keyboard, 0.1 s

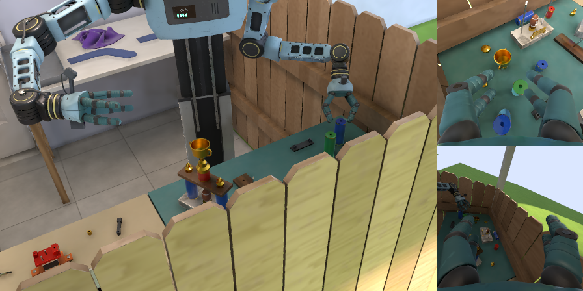R -269 538 844, 100 7 -2, 0 -35 -94, 112, tips 19 -66 131, 19 66 131, -19 66 131, -19 -66 131. L 348 872 1207, -8 72 -69, -99 0 11, 50, tips 18 33 131, 19 -33 131, -19 -33 131, -19 33 131. Base. Camera 1035, -5 62 78, 100 8 0

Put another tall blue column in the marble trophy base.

L> d5 f7 w18 q2
